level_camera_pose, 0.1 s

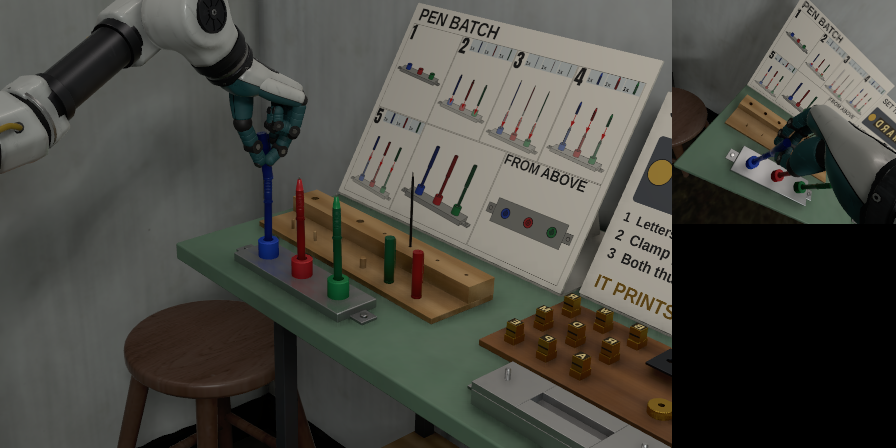R -84 428 1187, 0 100 7, 78 -5 63, 0, tips 13 38 124, 24 58 125, 5 46 123, -10 43 56, -22 42 51. Base. Camera 579, 0 40 92, 100 0 0
R479607547500600507578495563000t500500500i500500500m500500500r500500500l500500500 B500500500

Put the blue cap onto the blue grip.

R479609547500600507578496563000t504505499i499494498m501502501r500500501l500500501
